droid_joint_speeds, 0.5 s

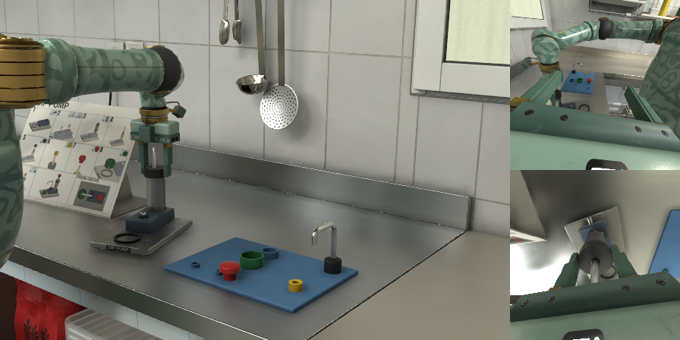R joints 91 8 -103 59 -113 93 13, 556 -59 150, 1 0 -100, 16 -99 0, 53. L joints 37 55 -30 109 -59 73 -95, 401 149 350, -5 -100 -7, -99 6 -12, 110. Torso joints 459. Base. Camera -638 -1153 546, 80 54 -24, 56 -83 1

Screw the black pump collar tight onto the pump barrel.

[-0.10, 0.02, 0.20, 0.01, -0.25, 0.14, 1.88, 0.59, 0.00, 0.00, 0.00, 0.00, 0.00, 0.00, 0.00, 0.00, -0.001, 0.000, 0.000, -0.002]
